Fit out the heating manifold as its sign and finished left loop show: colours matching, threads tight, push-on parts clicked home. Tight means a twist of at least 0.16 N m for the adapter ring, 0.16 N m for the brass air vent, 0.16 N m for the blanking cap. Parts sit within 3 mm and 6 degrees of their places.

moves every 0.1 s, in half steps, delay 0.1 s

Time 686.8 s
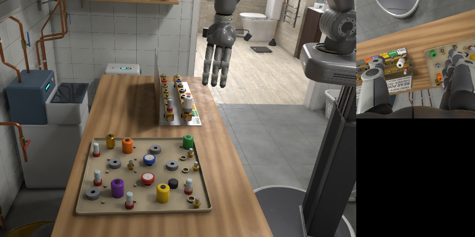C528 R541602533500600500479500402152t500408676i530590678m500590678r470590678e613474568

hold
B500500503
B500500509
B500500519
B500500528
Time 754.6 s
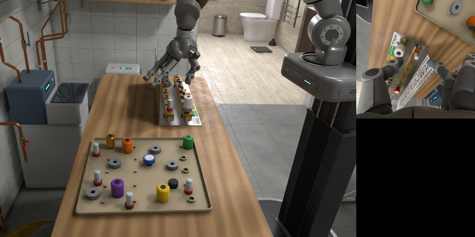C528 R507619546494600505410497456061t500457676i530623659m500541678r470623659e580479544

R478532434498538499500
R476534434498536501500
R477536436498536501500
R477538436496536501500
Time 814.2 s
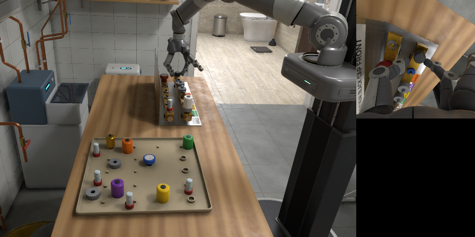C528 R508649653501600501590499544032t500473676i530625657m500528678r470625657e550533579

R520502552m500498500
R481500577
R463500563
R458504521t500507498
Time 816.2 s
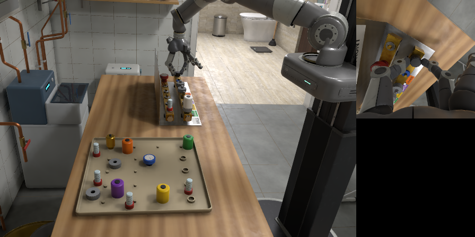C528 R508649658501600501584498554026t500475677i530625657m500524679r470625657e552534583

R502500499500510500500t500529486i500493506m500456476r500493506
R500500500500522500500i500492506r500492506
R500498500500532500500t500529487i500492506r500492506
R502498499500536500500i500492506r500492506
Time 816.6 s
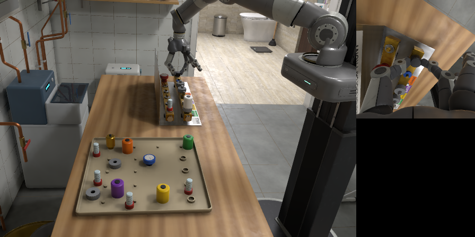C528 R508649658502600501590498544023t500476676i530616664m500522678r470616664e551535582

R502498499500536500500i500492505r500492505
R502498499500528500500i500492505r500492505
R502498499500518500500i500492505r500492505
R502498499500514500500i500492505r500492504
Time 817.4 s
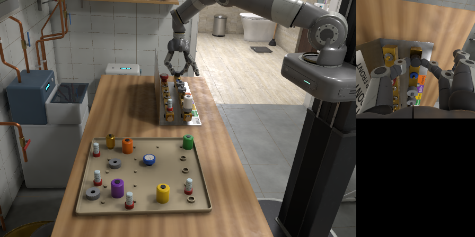C528 R508649658502600500599498513023t500476676i530600675m500522678r470599674e550537580

R502498499500514500500
R502498499501514502500
R500500500500498500500
hold
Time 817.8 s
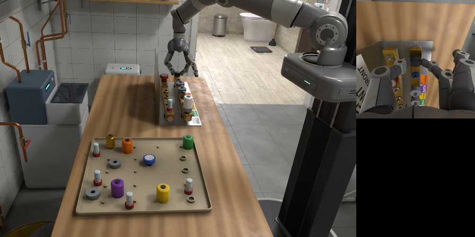C528 R508649658502600500600498506023t500476676i530599675m500522678r470595676e549537580

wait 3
R500498500t500522491i500499500m500466484
Rt500508497m500488496
Rt500499500i500501500m500501500
Rt500498500i500501500m500502500
R501498502t500497500m500502500
Rt500496500m500503500
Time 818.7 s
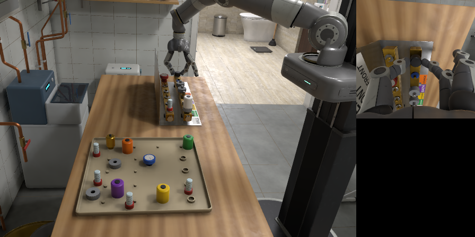C528 R508649658502600500600498509027t500474676i530599675m500525678r470595676e549538580

Rt500495500i500512492m500504500r500514493
Ri500519488r500520489
Ri500519487r500519488
R499496498t500494500i500514490m500505500r500515489
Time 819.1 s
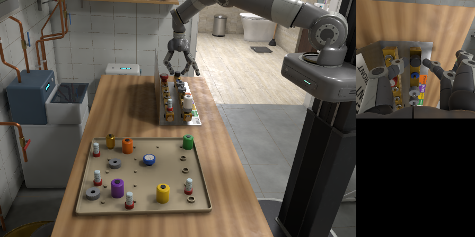C528 R508649659502600500600498509036t500470676i530609669m500529678r470607670e550538580

R499488498t500492500m500508500r500511491
R502476491
R505462474i500505496r500504497
R503454453i500505496
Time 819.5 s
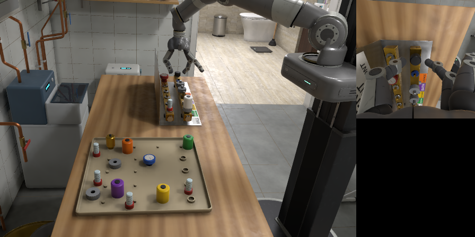C528 R508646658502600500600498509049t500463676i530620661m500535678r470622659e550535579

R497450428r500501499
R494452412
R492452404
R492454402i500502498r500503497
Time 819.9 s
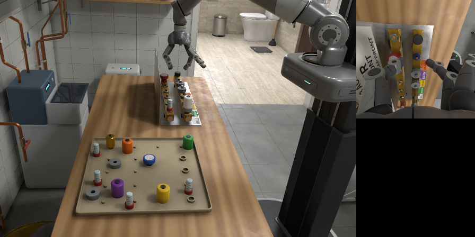C528 R508636643501600500600499509053t500461676i530623658m500537678r470623659e549521566

R492458402
R490460403
R490460403
R489460401498500499500r500504496
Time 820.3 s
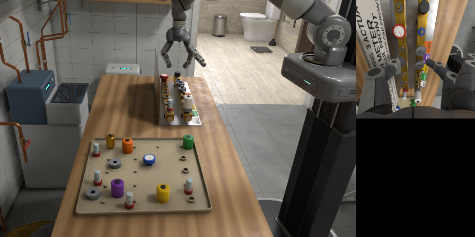C528 R506627622501600501600499509053t500461676i530623659m500537678r470622660e551509549

R487462402493500498500
R486462404491500497500
R485466402491500497500
R483470401491500498500
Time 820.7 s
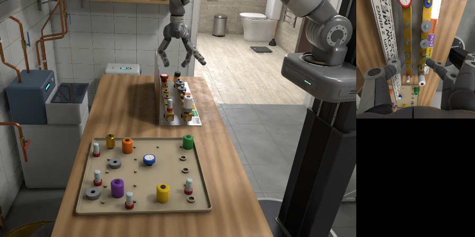C528 R503618601502600497600498509053t500461676i530623659m500537678r470622659e556500535

R479472402489500499500
R475476403489500497500
R471482402489500497500
R466490402489502499500
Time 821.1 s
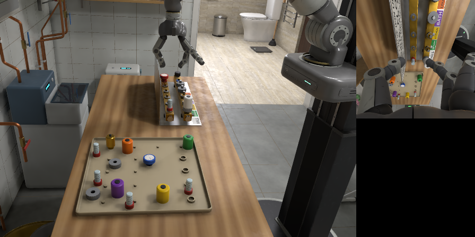C528 R499612579503600491600498509053t500461676i530623659m500537678r470622659e560496526

R462496403491502498500
R459502404491500498500
R453508407489500499500
R450514411490500501500
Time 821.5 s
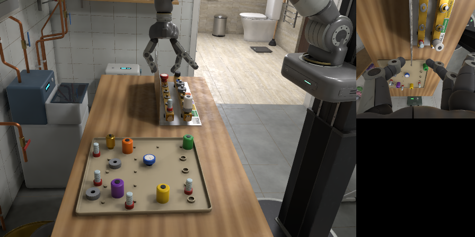C528 R491611557504599484600497508053t500461676i530623659m500537678r470622659e561497519

R447522414490500501500
R444528417489500499500
R441534422489500499500
R438540427490500501500
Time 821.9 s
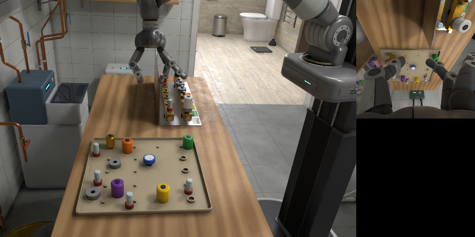C528 R479615537505597477600497508053t500461676i530623659m500537678r470622659e556504514

R439544429490502501500
R439546430490502501500
R438548431490500501500
R438552433490500503500
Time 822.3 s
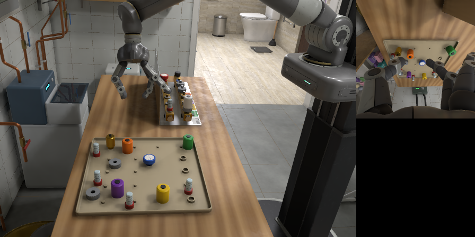C528 R466624521506595470600496507053t500461676i530623659m500537678r470622660e548518513

R441558436490502503500
R447560441490502501500
R456562453492500502500
R469558467492500502500
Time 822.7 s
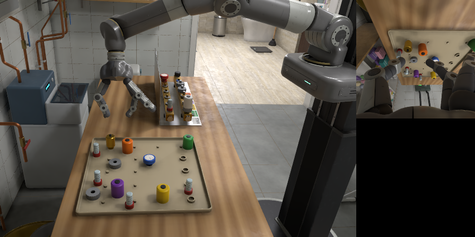C528 R454636506507593463600496508053t500461676i530623659m500537678r470622660e540537515

R482544480
R490530495497502503500
R496514501
hold
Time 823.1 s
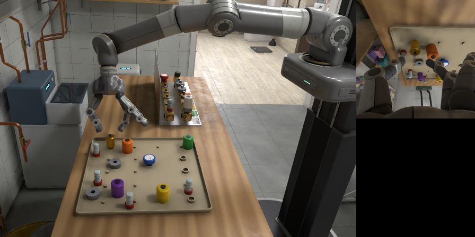C528 R449646501506592460600496508053t500461676i530623659m500537678r470622660e537550518

hold
hold
R501516502t500503500i500502498m500497500r500503497
R501532502t500505500m500494500
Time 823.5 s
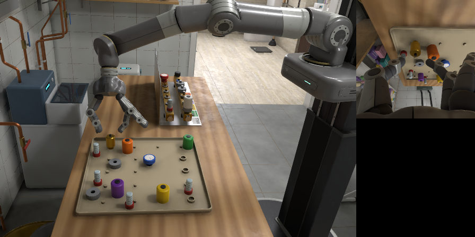C528 R449647501506591460600497507053t500461676i530623659m500537678r470622660e537549517

R501538502t500505500
R500532500t500506500m500494500
R500524500t500505500m500494500
R500516500t500505500m500494500
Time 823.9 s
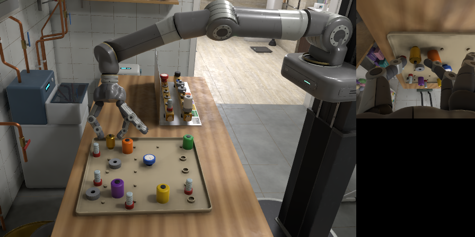C528 R449654501506591460600497507042t500466676i530622660m500531678r470621660e537555519

Rt500505500m500494500
Rt500505500m500494500
Rt500505500m500494500
Rt500503499m500496498
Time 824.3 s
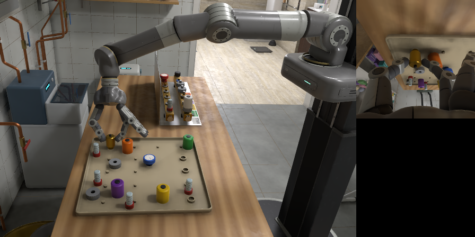C528 R449656501506591460600497507030t500471676i530622660m500524679r470621660e537556519

Rt500507497i500500499m500488495r500501499
Rt500512495i500496503m500481492r500497503
Rt500514495i500493506m500479492r500493505
R500498500i500494505r500492506
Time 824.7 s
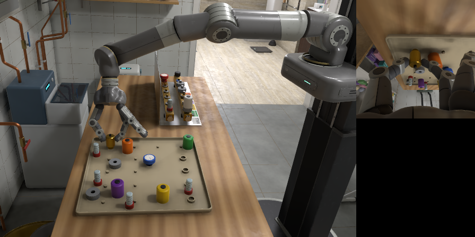C528 R449656501506591460600497507027t500473676i530618663m500523678r470619662e537556519

R500494500i500495503r500492506
R500488500i500496503r500492505
R502478501i500498501r500494504
R513462509
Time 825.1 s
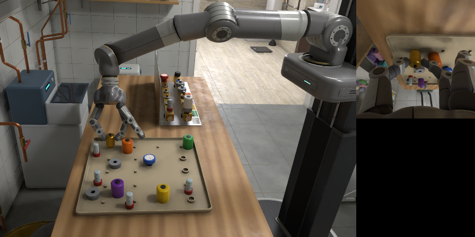C528 R449655501505591460600497507026t500473675i530608671m500522678r470610669e537555519

R528446517r500495503
R545440530500506500500i500496502r500496502
R557442543499510498500i500494503
R567442551499512498500i500494503r500497501
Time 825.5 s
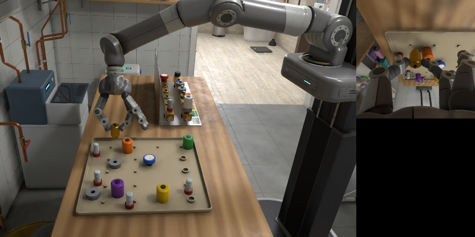C528 R455645505504591460600498505026t500473675i530607670m500522678r470603673e539539515

R571444556501514498500i500494503r500496502
R573444555501516498500i500494503r500496502
R575446557501516498500i500494503r500496502
R574446559499516498500
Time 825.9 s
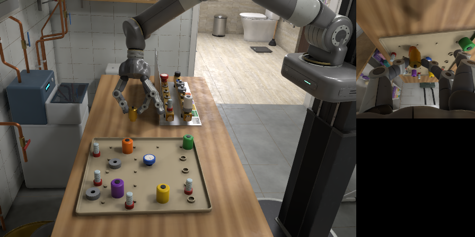C528 R470633516500591459600498494026t500473675i530599674m500522678r470599674e548517514

R575446561499516498500
R573448562501516498500i500498501r500498501
R573448562501516498500
R568452567499516498500
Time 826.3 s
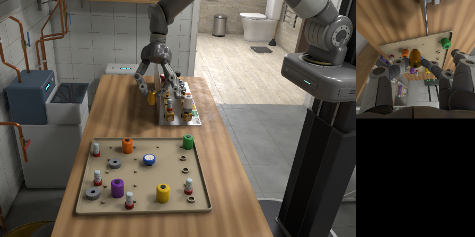C528 R486621529494591459598498481026t500473675i530596676m500522678r470597676e559500517

R562456575499516498500
R554462584501516498500
R546466591501516498500
R538474597499516498500
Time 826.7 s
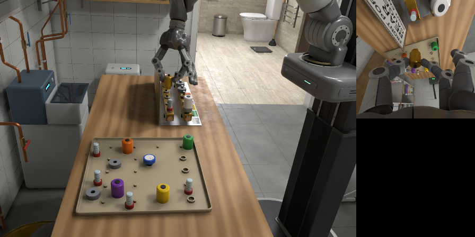C528 R500612545489591460595498469026t500473675i530595677m500522678r470596676e568489522

R529482602499516498500
R515492606499516498500
R504498605502516499500
R496506606502516499500
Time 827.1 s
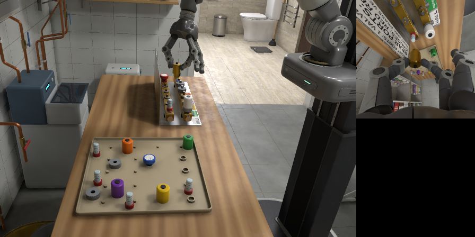C528 R506607567485591462590497457026t500473675i530595677m500522678r470596676e568487532

R490510605500516500500
R485514605500516500500
R482514601500518500500
R482514601501518502500
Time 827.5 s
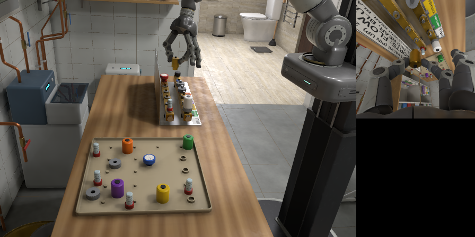C528 R504610590481591464585496447026t500473675i530595677m500522678r470596676e561495544

R480516602502516501500
R481516604502516501500
R480516602501518502500
R480516602501518502500
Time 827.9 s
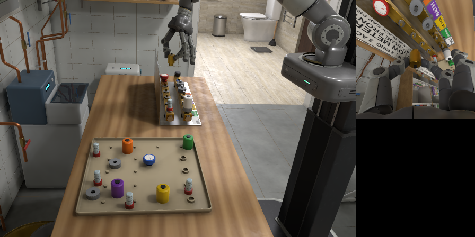C528 R499613613477591466577496437026t500473675i530595677m500522678r470596676e555506557

R480518602502518501500
R482524599502518501500
R481530598501518502500
R483540595501516502500
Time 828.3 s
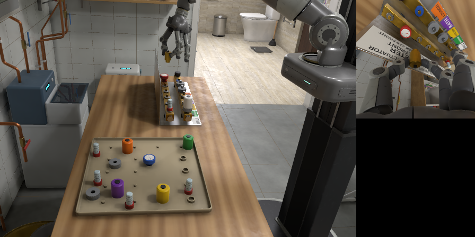C528 R495618635473591470568496427026t500473675i530595677m500522678r470596676e553519572

R483550589502516501500
R485560567502512501500
R488564543
R492556523
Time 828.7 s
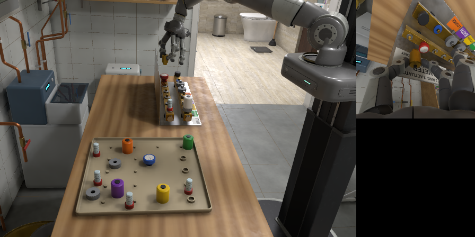C528 R492629654471591472560495420026t500473675i530595677m500522678r470596676e555537588

R496542507
R498522499
hold
hold
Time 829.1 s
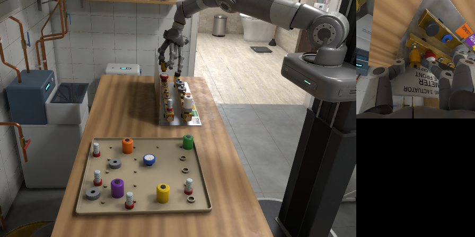C528 R491638657470591473560496420026t500473675i530595677m500522678r470596676e556545592

hold
hold
R498502501
R498508501
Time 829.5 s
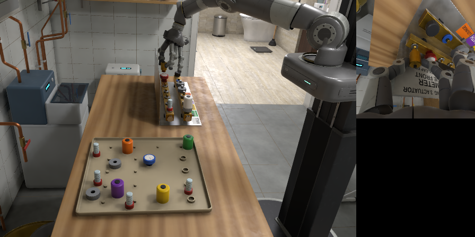C528 R491638657469591473560497420026t500473675i530595677m500522678r470596676e555544592

R500512500
R498510501
R498508501
R500510500
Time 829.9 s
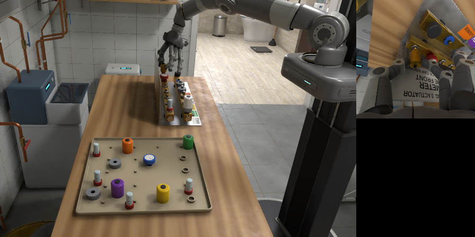C528 R490641657470591473560497420026t500473675i530595677m500522678r470596676e555546592

R502510499501502502500
R501506498501514502500
R501500498502528499500
R501500498500536500500
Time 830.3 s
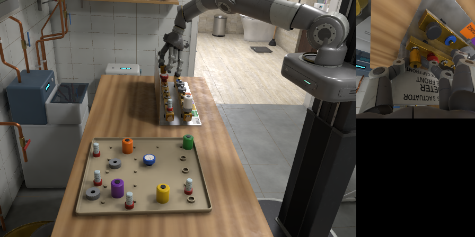C528 R490642657467591476554497416026t500473675i530595677m500522678r470596676e555546591

R501500498500536500500
R500500500500522500500
R500500500
hold
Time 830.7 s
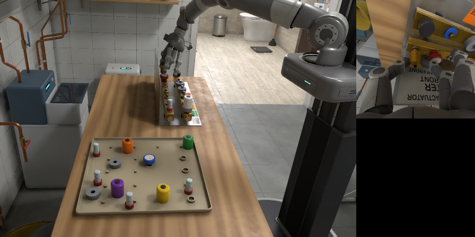C528 R490642657463591483536497407026t500473675i530595677m500522678r470596676e552540585

hold
R522502510t500507498m500489497
R541502519t500501500m500499500
R536504531t500499500m500501500
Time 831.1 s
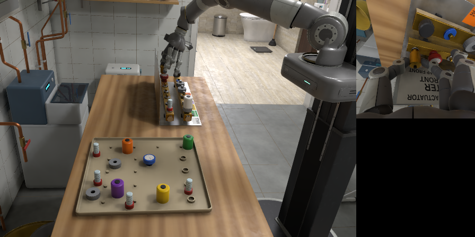C528 R492643657463591483536497407025t500474675i530595677m500522678r470596676e552540585

R500500529i500502499m500504500r500502499
R453502504i500516491m500505501r500515492
R426500476i500522487r500517490
R440500447i500516490r500515490
